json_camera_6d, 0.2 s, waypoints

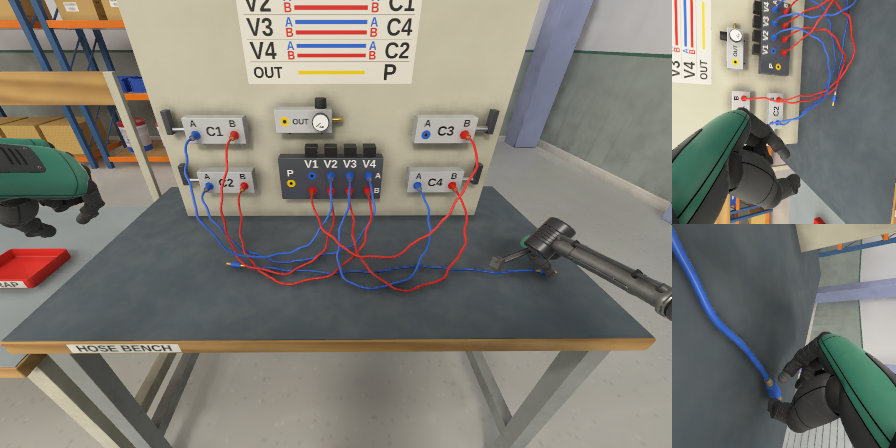R 517 108 702, 62 68 40, 8 -56 83, 11, tips 15 29 124, 15 65 126, 7 44 74, -10 41 66, -22 39 59. L -340 -2 356, -49 46 74, -60 44 -67, 10, tips 15 -29 124, 15 -65 125, 6 -44 74, -10 -40 66, -21 -39 60. Base. Head 0 28. Camera 496, 0 -84 -55
{"right": {"position": [0.517, 0.108, 0.702], "rotation": [-0.781, 0.481, 0.398, 0.080, -0.556, 0.828], "gripper": 0.011, "thumb": [0.015, 0.029, 0.124], "index": [0.015, 0.065, 0.126], "middle": [0.007, 0.044, 0.074], "ring": [-0.010, 0.041, 0.066], "little": [-0.022, 0.039, 0.059]}, "left": {"position": [-0.340, -0.002, 0.356], "rotation": [0.636, 0.770, -0.060, -0.596, 0.440, -0.672], "gripper": 0.010, "thumb": [0.015, -0.029, 0.124], "index": [0.015, -0.065, 0.125], "middle": [0.006, -0.044, 0.074], "ring": [-0.010, -0.040, 0.066], "little": [-0.021, -0.039, 0.060]}, "base": [0.000, 0.000, 0.000], "head": [0.001, 0.481]}

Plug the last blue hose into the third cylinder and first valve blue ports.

{"right": {"position": [0.517, 0.115, 0.706], "rotation": [-0.783, 0.481, 0.395, 0.076, -0.557, 0.827], "gripper": 0.011, "thumb": [0.015, 0.028, 0.124], "index": [0.015, 0.065, 0.126], "middle": [0.007, 0.044, 0.074], "ring": [-0.010, 0.041, 0.065], "little": [-0.021, 0.039, 0.059]}, "left": {"position": [-0.341, -0.002, 0.356], "rotation": [0.636, 0.769, -0.060, -0.596, 0.440, -0.672], "gripper": 0.010, "thumb": [0.015, -0.028, 0.124], "index": [0.014, -0.065, 0.125], "middle": [0.006, -0.044, 0.074], "ring": [-0.010, -0.040, 0.066], "little": [-0.021, -0.039, 0.060]}, "base": [0.000, 0.000, 0.000], "head": [0.001, 0.481]}
